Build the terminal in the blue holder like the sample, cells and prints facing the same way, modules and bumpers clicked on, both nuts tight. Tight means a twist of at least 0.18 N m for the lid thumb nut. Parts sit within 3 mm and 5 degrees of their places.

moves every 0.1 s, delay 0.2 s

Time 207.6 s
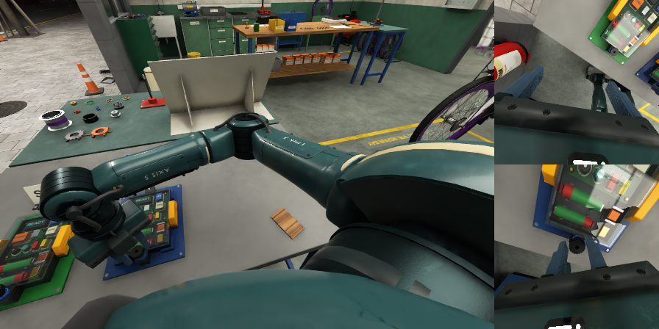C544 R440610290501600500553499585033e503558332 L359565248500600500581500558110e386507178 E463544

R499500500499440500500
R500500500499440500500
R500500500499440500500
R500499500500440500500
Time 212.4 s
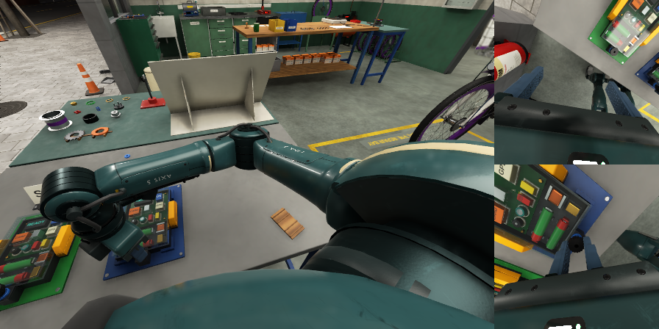C544 R440610290500600500583500445025e503566330 L359565248500600500581500558110e386507178 E463544

hold
R501503501500500499510
R501503501500500499509
hold
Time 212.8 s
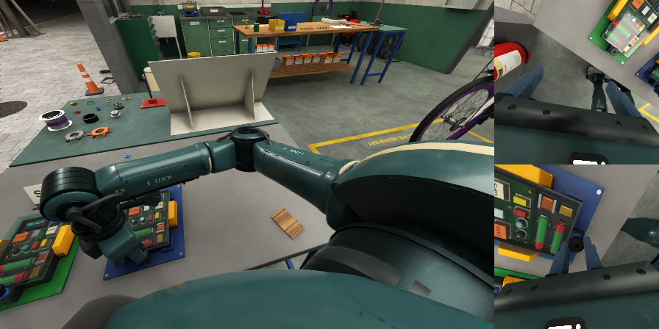C544 R440610290500600500576500435025e503566330 L359565248500600500581500558110e386507178 E463544

hold
R500500500500495500500
R499499500500475500500
R499499499500453500500
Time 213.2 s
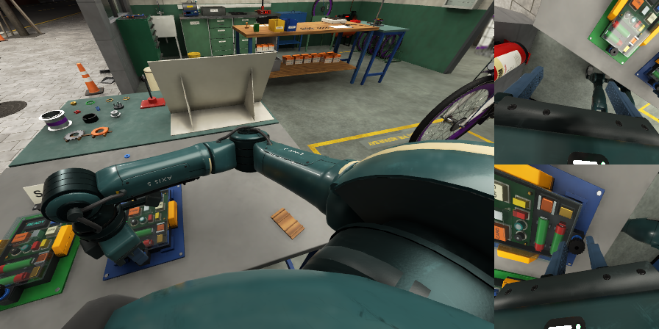C544 R440611290501600500576499434034e503567330 L359565248500600500581500558110e386507178 E463544

R499499499500442500500
R500499500499440500500
R500499500499440500500
R500500500499440500500
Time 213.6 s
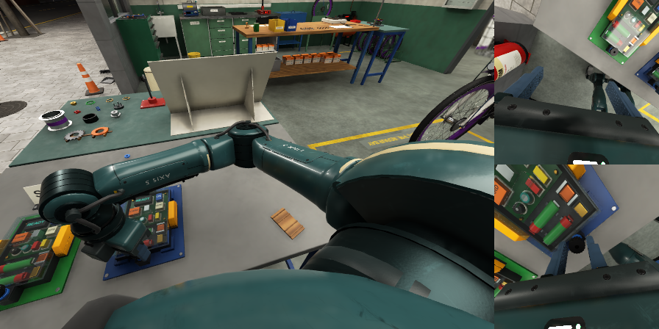C544 R440610290501600501599499486034e502563331 L359565248500600500581500558110e386507178 E463544

R500500500499440500500
R500500500500439501500
R500500500500439501500
R500500500499440500500
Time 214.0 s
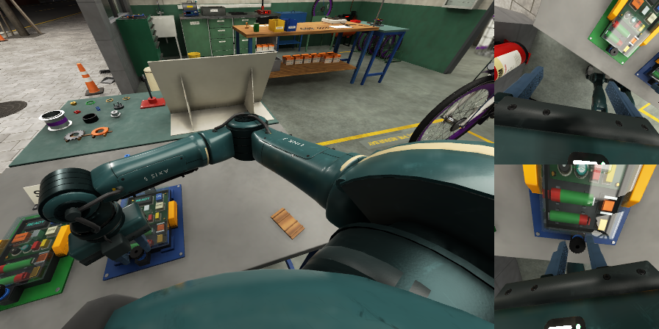C544 R440610290502600500573499568034e502559332 L359565248500600500581500558110e386507178 E463544

R499499500499440500500
R500499500500440500500
R500500500500439500500
R500500499499439500500
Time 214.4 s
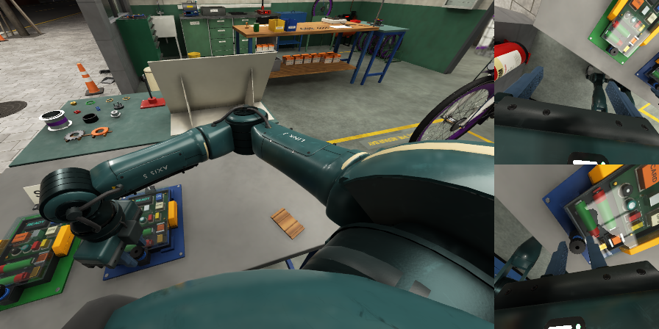C544 R440610290501600500493500600034e502555332 L359565248500600500581500558110e386507178 E463544

R500500500499440500500
R500500500499440500500
R500500500500440500500
R500500500500440500500
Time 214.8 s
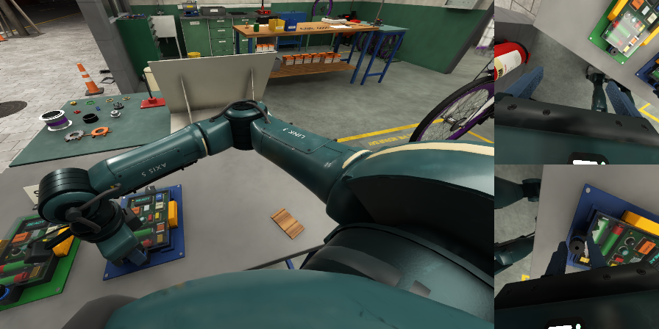C544 R440610290501600500418501557034e502552333 L359565248500600500581500558110e386507178 E463544

R500500500499439500500
R500499500499439500500
R500499500500440500500
R500500500500440500500
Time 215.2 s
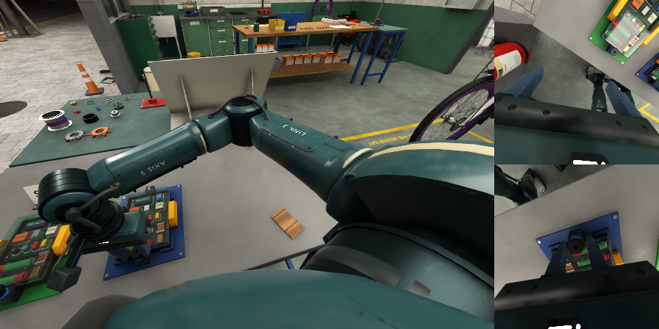C544 R440610290501600500404501471034e501550333 L359565248500600500581500558110e386507178 E463544

R500500500499440500500
R500500500499440500500
R500500500500440500500
R500500500500443500467
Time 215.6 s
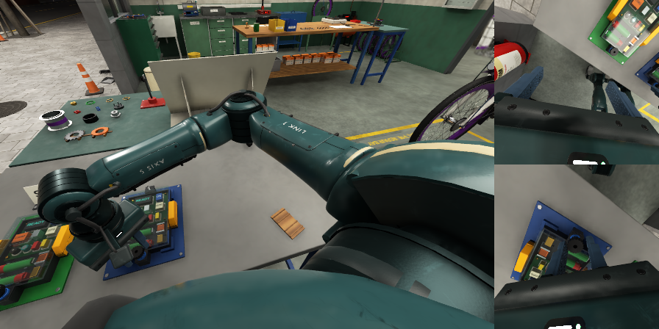C544 R440610290501600500462501408034e501548333 L359565248500600500581500558110e386507178 E463544

R500500500500464500500
R500500500500487500500
hold
R500500500500504500500
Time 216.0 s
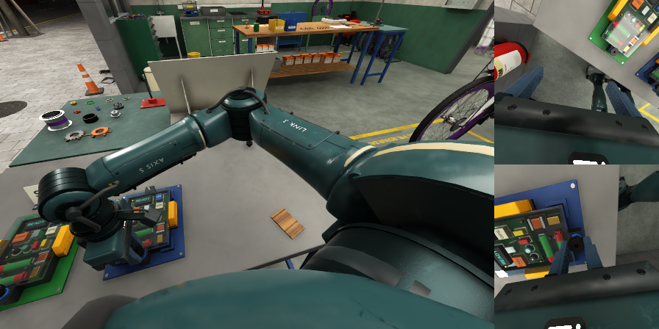C544 R440610290501600501535500406025e501547333 L359565248500600500581500558110e386507178 E463544

R500500500500525500500
R500501500500547500500
R500501499500558500500
R500501499500560500500
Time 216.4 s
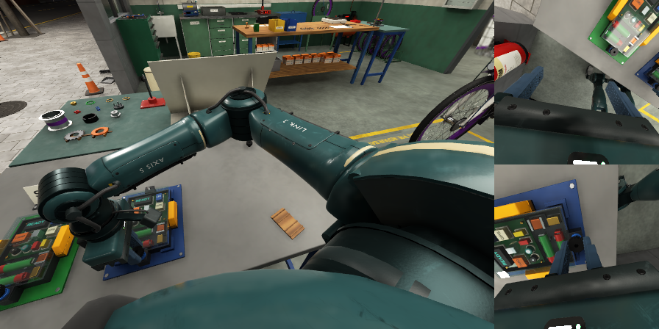C544 R440610290501600500522500402025e501547333 L359565248500600500581500558110e386507178 E463544

R500501499500561500500
R500501499501560500500
R500501498501560500500e500508499
R499501498500560500500
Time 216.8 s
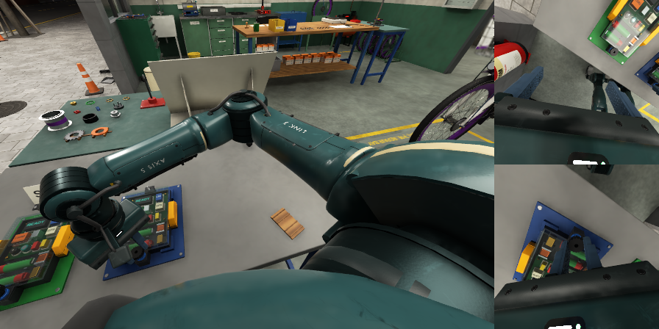C544 R440610290501600500440501420025e501548333 L359565248500600500581500558110e386507178 E463544

R499501498500561500500
R499502498500561500500
R499502498500560500500
R498502498500560500500
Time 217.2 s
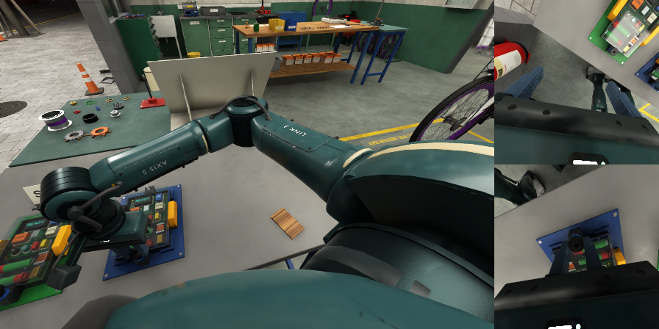C544 R440610290501600501400501497025e502551333 L359565248500600500581500558110e386507178 E463544

R498502498500561500500
R498502498500561500500
R498502498500560500500
R497502499500560500500
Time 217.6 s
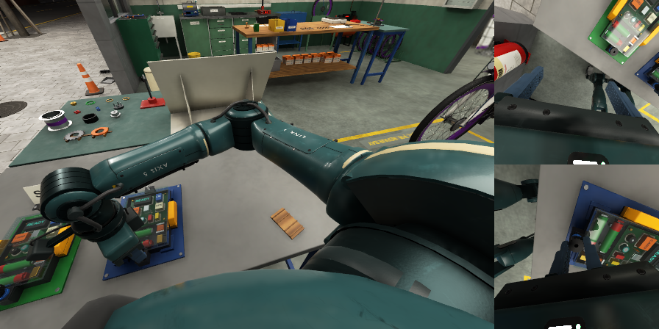C544 R440610290501600501435500576025e502553333 L359565248500600500581500558110e386507178 E463544

R497502499500561501500
R497502499501561501500
R497502500501561501500
R498503500501560501500
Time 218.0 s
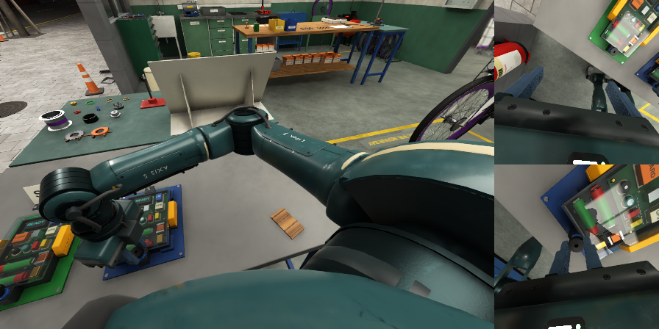C544 R440610290502600500518500598025e502556332 L359565248500600500581500558110e386507178 E463544

R498503500501560500500
R498503501501560500500
R498503501501561500500e501515496
R499503501501561500500
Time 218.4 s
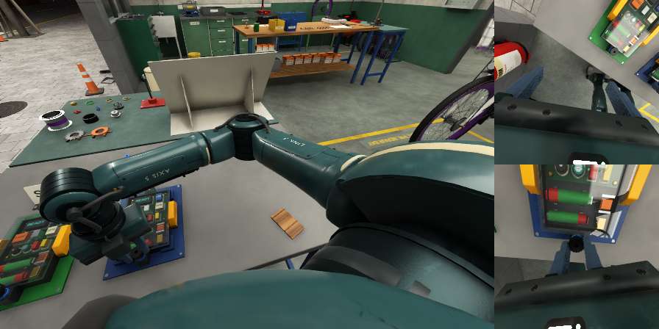C544 R440610290501600500587499549025e502560332 L359565248500600500581500558110e386507178 E463544

R499503501501561500500
R499503501501557500500
R500503501501536500500
R500503501500513500500
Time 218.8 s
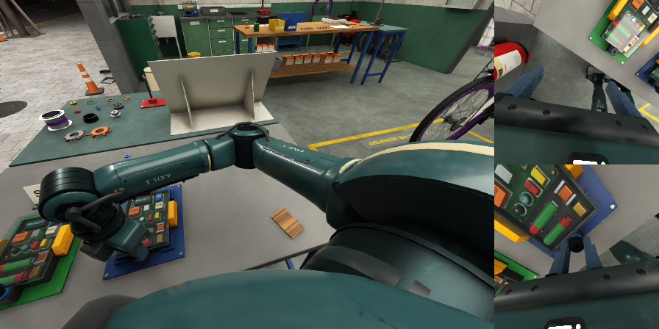C544 R440610290501600500593499462025e503565330 L359565248500600500581500558110e386507178 E463544

R500503501500502500500
hold
R500503501500500500510
R500503501500500500509
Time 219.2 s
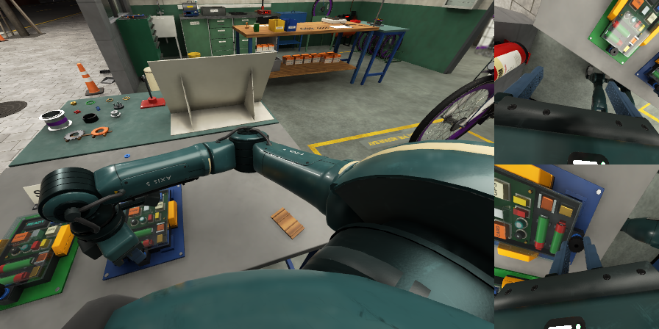C544 R440610290501600500576500435024e503567329 L359565248500600500581500558110e386507178 E463544

hold
hold
R500500500500495500500
R500500500500475500500
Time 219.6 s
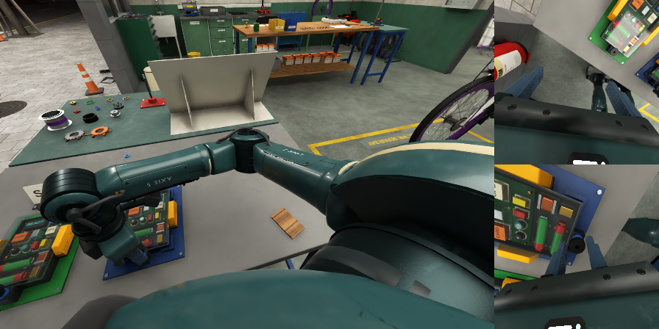C544 R440611290501600500575499434033e503567329 L359565248500600500581500558110e386507178 E463544

R500499499500453500500
R500499499500442500500
R500499500500440500500
R500500500499440500500
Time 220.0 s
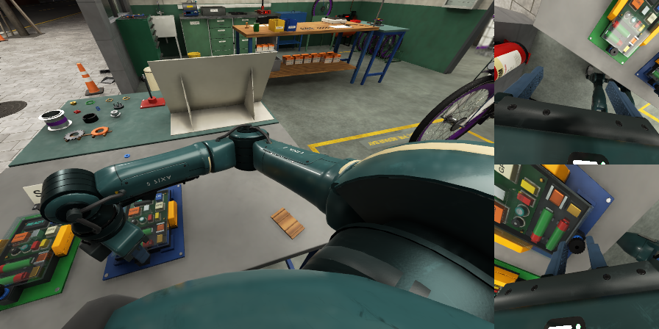C544 R440610290501600500594499465033e503565330 L359565248500600500581500558110e386507178 E463544

R499500500499440500500
R499500500499440500500
R500500500500440500500
R500500500500439500500
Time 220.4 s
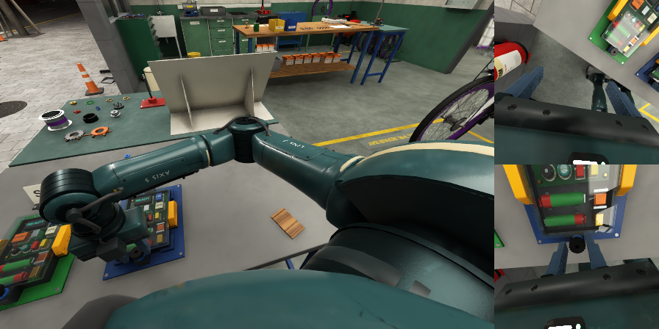C544 R440610290501600500586499551033e502560331 L359565248500600500581500558110e386507178 E463544

R500499500499439500500
R500499500499440500500
R500500500499440501500
R500500500500439500500
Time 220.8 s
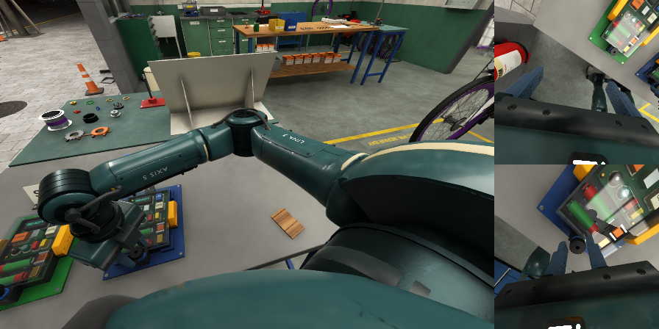C544 R440610290501600500514500599033e502556332 L359565248500600500581500558110e386507178 E463544

R500500500500440500500
R500500499499440500500
R500500500499440500500
R500499500499440500500
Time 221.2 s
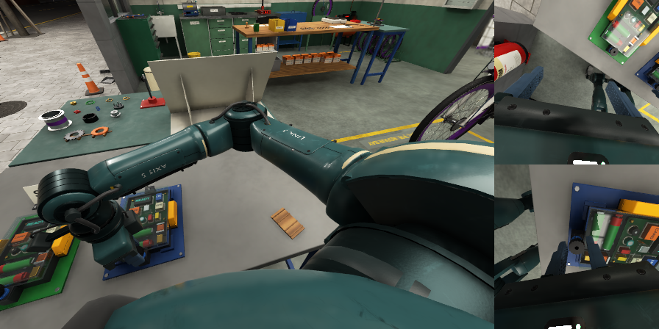C544 R440610290501600501432500573033e501553333 L359565248500600500581500558110e386507178 E463544

R500500500500440500500
R500500500500440500500
R500500500499440500500
R500500500499439500500
